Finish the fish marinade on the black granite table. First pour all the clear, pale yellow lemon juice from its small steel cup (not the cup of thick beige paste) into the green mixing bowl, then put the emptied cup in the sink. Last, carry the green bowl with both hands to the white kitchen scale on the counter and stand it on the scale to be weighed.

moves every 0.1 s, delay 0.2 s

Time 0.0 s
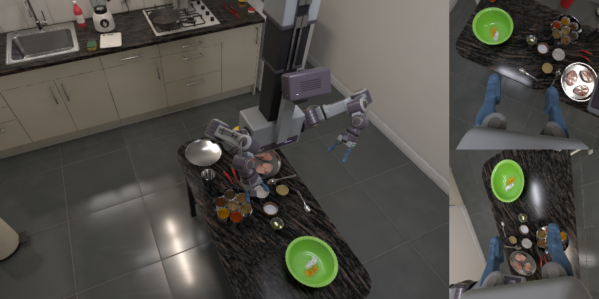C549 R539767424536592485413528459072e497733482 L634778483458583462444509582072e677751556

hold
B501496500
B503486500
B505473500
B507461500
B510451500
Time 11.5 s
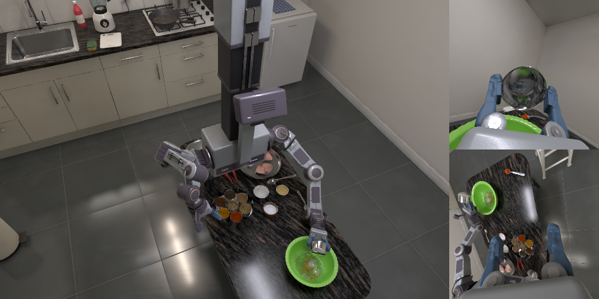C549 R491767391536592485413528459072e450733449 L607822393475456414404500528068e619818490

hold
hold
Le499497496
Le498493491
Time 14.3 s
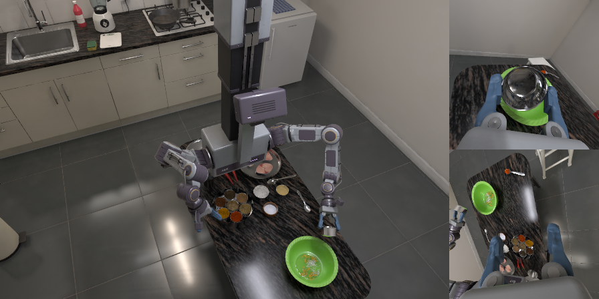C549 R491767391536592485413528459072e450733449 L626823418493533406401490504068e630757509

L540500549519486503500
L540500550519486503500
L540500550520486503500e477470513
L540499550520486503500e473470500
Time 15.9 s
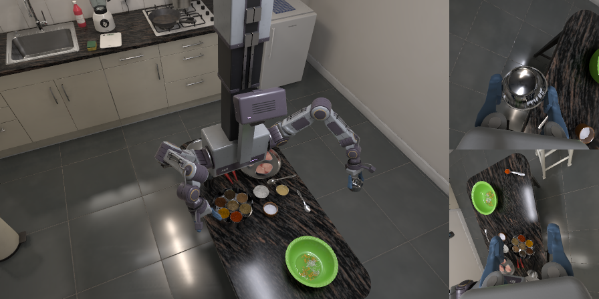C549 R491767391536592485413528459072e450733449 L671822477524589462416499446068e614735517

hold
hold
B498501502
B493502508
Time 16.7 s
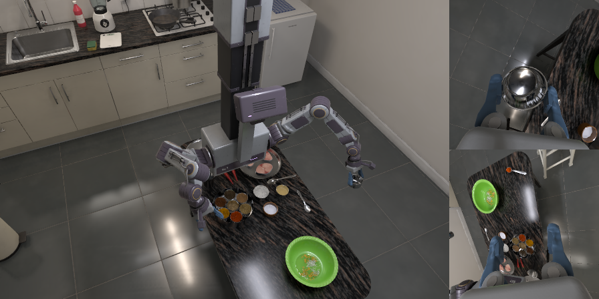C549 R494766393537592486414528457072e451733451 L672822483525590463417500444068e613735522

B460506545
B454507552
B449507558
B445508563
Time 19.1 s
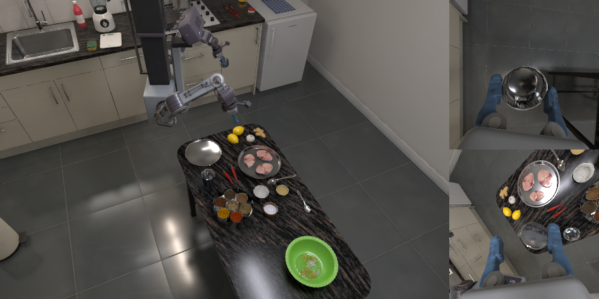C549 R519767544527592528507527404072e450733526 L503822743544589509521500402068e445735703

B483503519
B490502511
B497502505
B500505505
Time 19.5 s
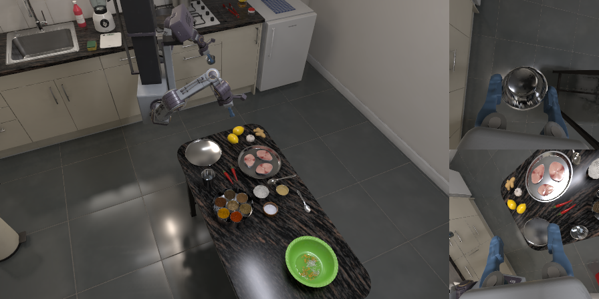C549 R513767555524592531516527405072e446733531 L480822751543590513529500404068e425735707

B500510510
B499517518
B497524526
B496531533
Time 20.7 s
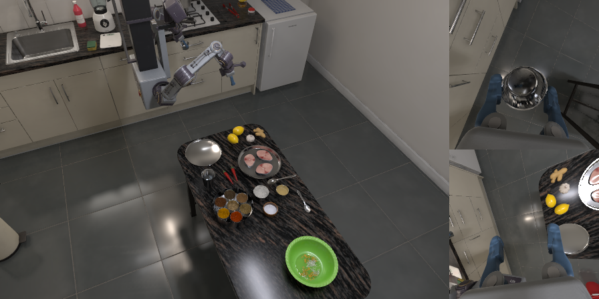C549 R513767623515592536541527413072e455733581 L427822802537589524555500416068e387735745

B490569574
B490571576
B490572577
B490572577
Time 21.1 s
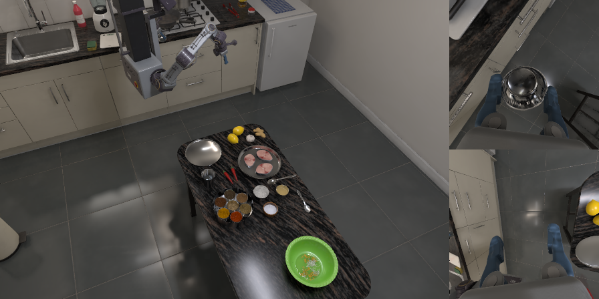C549 R500767674507592539559527424072e453733621 L377822831531589532572500430068e350735766

B490571577
B490571576
B491569575
B491567572
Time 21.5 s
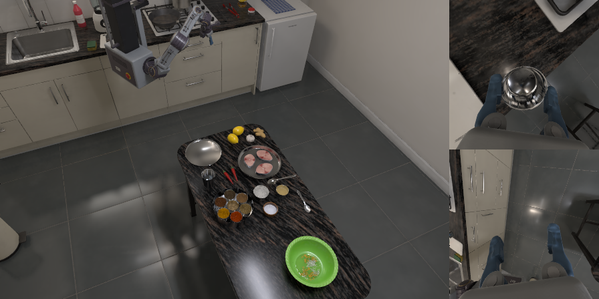C549 R470767731496592539577527442072e435733672 L310822850522589539587500451068e295735781

B491565570
B492562566
B493558562
B494553557
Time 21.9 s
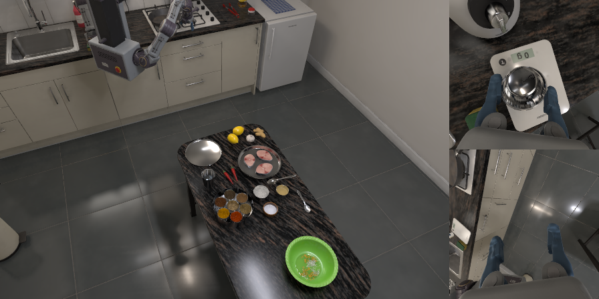C549 R434767770488592537588527460072e413733705 L252822852513589543596500471068e254735781

B494549553
B495544547
B496538541
B497532535
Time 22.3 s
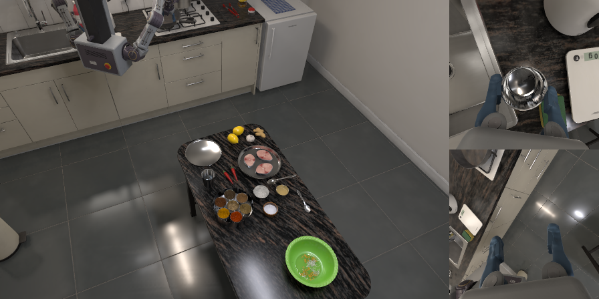C549 R404767793483592535593527474072e397733722 L212822846506589544599500486068e229735778

B496525528
B494517521
B493510515
B496504508
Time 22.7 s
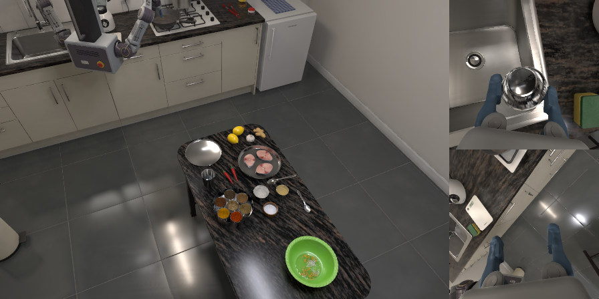C549 R381767806479592533595528484072e382733735 L184822838501589545600500497068e209735772

hold
hold
hold
hold
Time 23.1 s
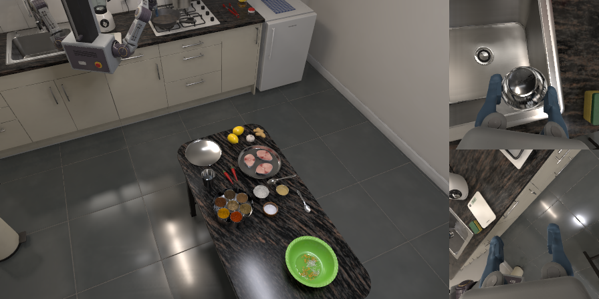C549 R376767807478592533595527487072e379733736 L178822833500589545600500500068e205735768

hold
hold
L495506500499500500500
L490514501497499500500
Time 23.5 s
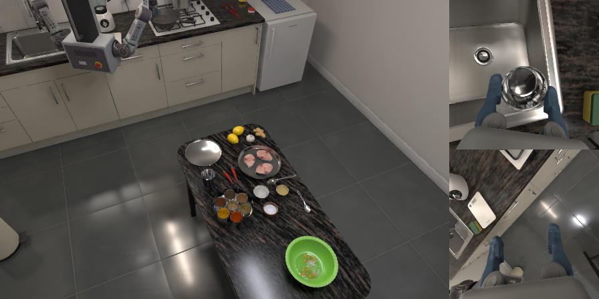C549 R376767807478592533595528487072e379733736 L178822833500590545600500500068e205735768

L481527502494498500500
L474538504492498500500
L472548504492498500500
L474555504493498500500
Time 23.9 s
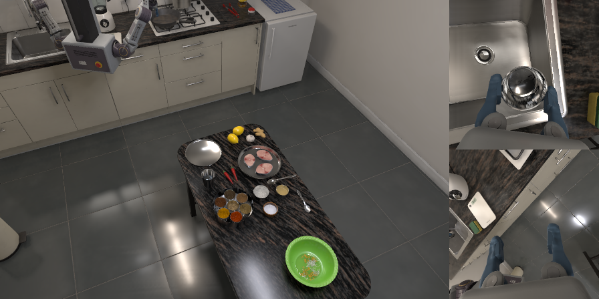C549 R376767807478592533595528487072e379733736 L175826834500591542600500501068e203738771

L481559503494498500500
L488562503496498501500
L494564503497498501500
L497564503
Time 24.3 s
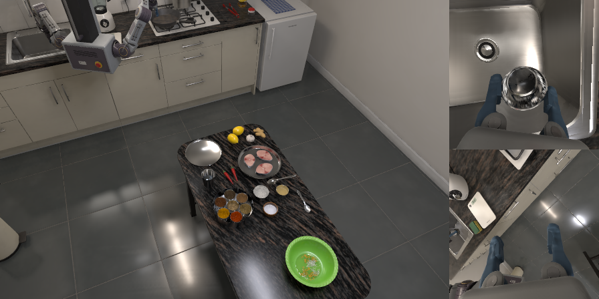C549 R376767807478592533595528487072e379733736 L166846835500595532600499503068e194755781

L497562503498499500500e494551518
L497557503498499500500
L498547502
L499536501
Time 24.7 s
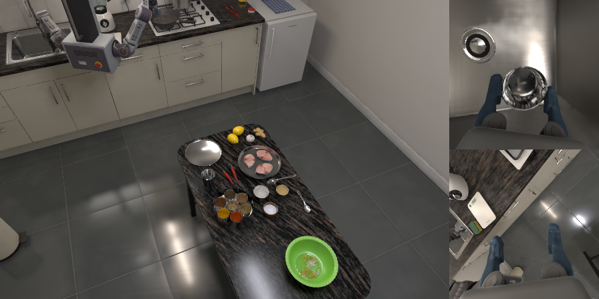C549 R376767807478592533595527487072e379733736 L165864837499596530600499504068e192767786

L500526500
L500519500
L500513500
L500509500
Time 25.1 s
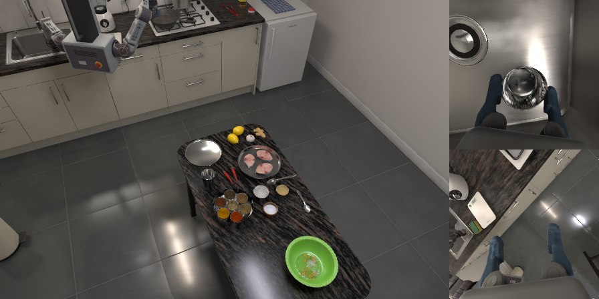C549 R376767807478592532595527487072e379733736 L165879837499596528600500505068e192781789

hold
hold
L500501500
hold
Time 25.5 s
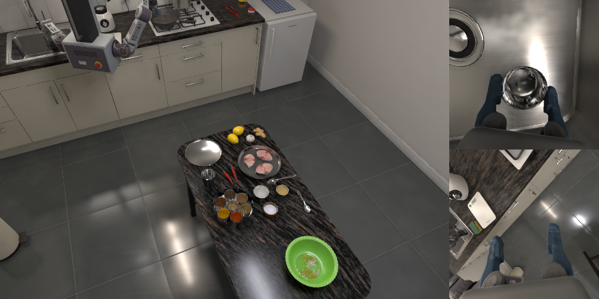C549 R376767807478592533595528487072e379733736 L165881837499596529600500505068e192783789

hold
L500501500500500500510
hold
R500501500500499499500 L501498499
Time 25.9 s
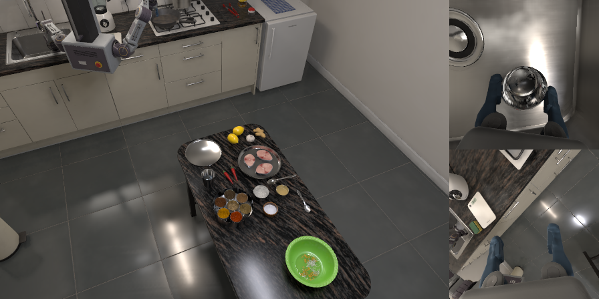C549 R376767807478592533595528487072e379733736 L165881837499596529600499505068e191783789

R498504502501497499500e501500496 L501492498
R495508504502493497500 L501481495500501501500
R493513507504489496500 L501468492500504501500
R491516509505485495500 L502456490501508502500
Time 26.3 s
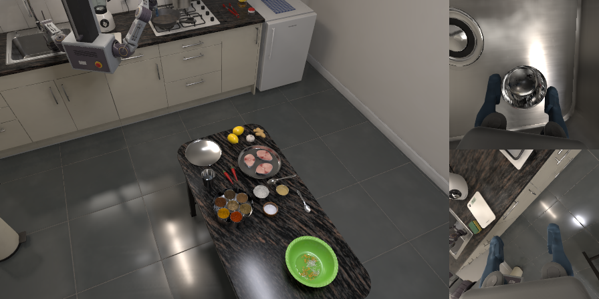C549 R375767808478592533596527488072e379733736 L165881837499596529600499505072e191782789

R489519510505483494500 L504446489503514503500e507448489
R488520511506482493500 L505440489504518504500
R488521511506482493500 L506437489504521505500
R488520511506482493500 L507436489504523505500
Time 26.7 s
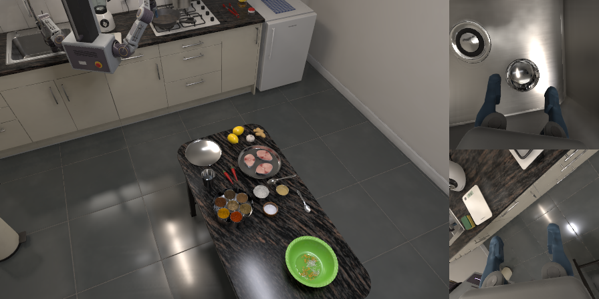C549 R373772810478592533597522504072e381735735 L166868834499595530600502497072e192769787

R488520511506482493500 L508437489504524506500
R488521512506481493500 L515442492505524505500
R488521512506481493500 L526451496505523505500
R489521512506481493500 L541462501505523505500
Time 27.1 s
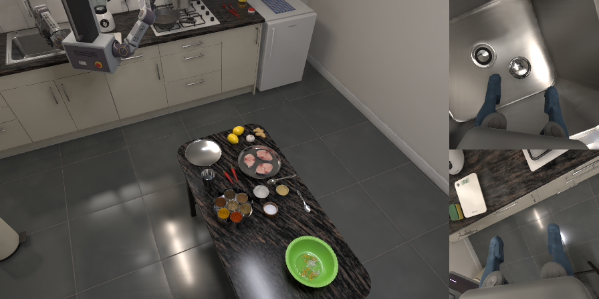C549 R369779814479591535596513525072e384737737 L168847831502593535596509473072e197751781

R489521511506482493500 L555473505504523505500
R488521511506482493500 L564479508504523505500e540477500
R488521511506481493500 L569483510504524505500
R488521512507481493500 L571484510504524505500
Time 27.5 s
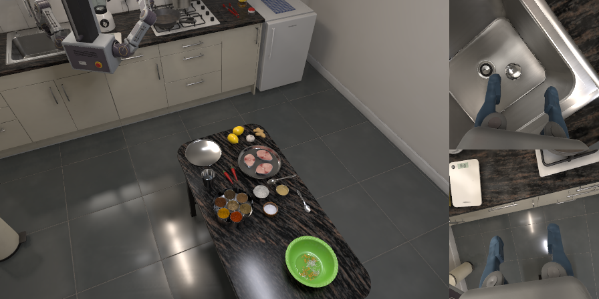C549 R364787818479591536588501548072e385740740 L182832830506591540583518447072e209738776

R488521512506481493500 L571485510505524505500
R488521511506481493500 L571485510505523505500
R488521511506481493500 L571485510505523505500
R488522511506481493500 L572486510504523505497
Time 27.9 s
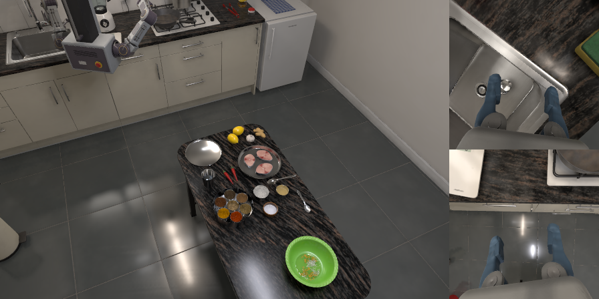C549 R361793822479590537577492564072e385741743 L202828833511590543568525431072e219734776

R489521512507482493500 L571487510504523505500
R489521512506482493497 L571490509505523505492e541498496
R488521512506482493500 L571492510505524505500
R488521511506481493500 L572496509505524505495
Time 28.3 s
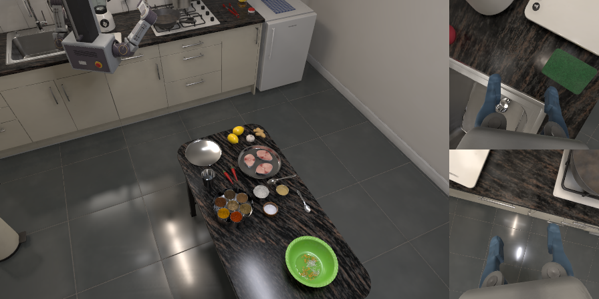C549 R356801826478589539558480579072e384743748 L228822837517588544543533416067e236730773

R488521511506481493491 L573498510505524505500
R488521511506481493485 L573500509505523505495
R488522512506481493500 L573500509505523505500e523507502
R488521512506481493479 L572500509505524505495e512507504
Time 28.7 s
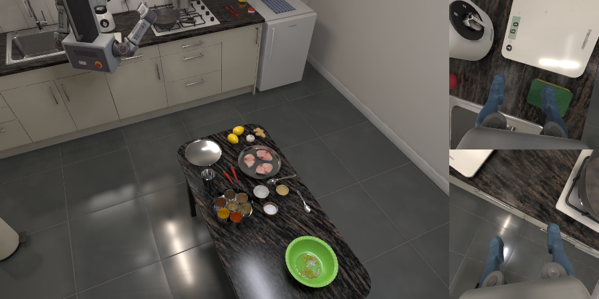C549 R353807830477589540541472587072e383744751 L248821840523587544521540411059e245731773

R489521512507482493500 L572499510505524505500e507508508
R489521511506482493489 L571499510505523505496e505510511
R489520511506483493500 L571498510505523504500e508512513
R490517509505485494500 L563498508505520504500e507513514
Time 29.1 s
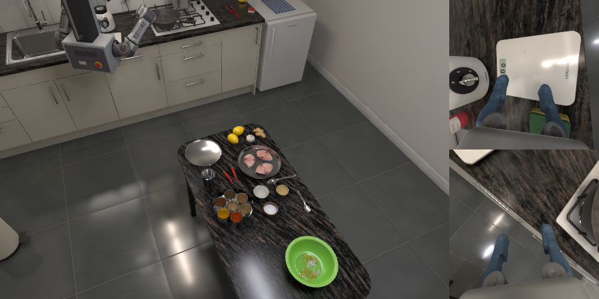C549 R348815834475588541516462591049e380746758 L275821843529587541490545411049e252734775

R493514507504488495500 L550498507504516503500e507512512
R495509505503492497500 L534499504503511502500
R497505503502495498500 L518499503
hold
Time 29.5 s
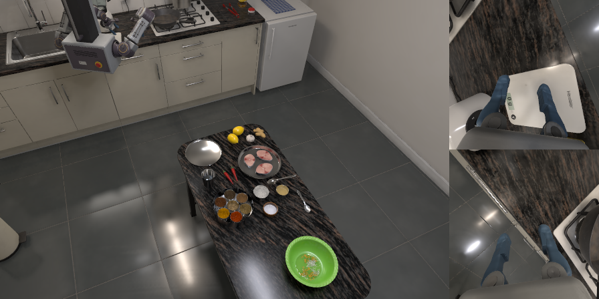C549 R345820837475588541498457590047e377748761 L295821845533586538469548418047e255738779

hold
hold
hold
hold
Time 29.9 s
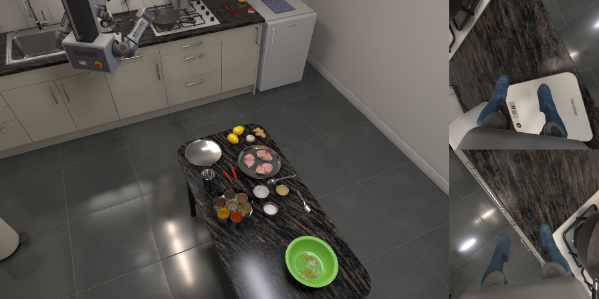C549 R345821837474587541495456590047e377748762 L298821846534586538466549420047e255739779

hold
B500498499
B498494495
B495488490
